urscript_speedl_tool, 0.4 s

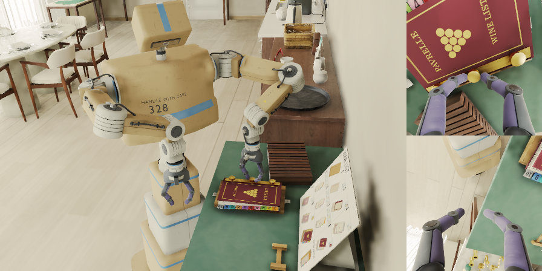R -139 871 1090, 0 100 0, 100 0 6, 36, tips 0 -27 146, 0 26 147. L 152 933 1301, 0 100 0, -83 0 56, 24, tips 0 20 145, 0 -20 146. Base. Camera 1007, -3 48 88, 100 6 0

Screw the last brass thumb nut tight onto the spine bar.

speedl(in_tool([0.000, 0.000, 0.000, 0.00, 0.00, 0.00]), a=5) # right
rq_move(182) # right
set_thumb([0.000, 0.000, 0.000]) # right
set_index([0.000, 0.000, 0.000]) # right
speedl(in_tool([0.001, 0.000, -0.001, 0.00, 0.00, -1.79]), a=5) # left
rq_move(204) # left
set_thumb([0.000, 0.004, 0.001]) # left
set_index([0.000, 0.000, 0.000]) # left
set_base([0.000, 0.000, 0.000])
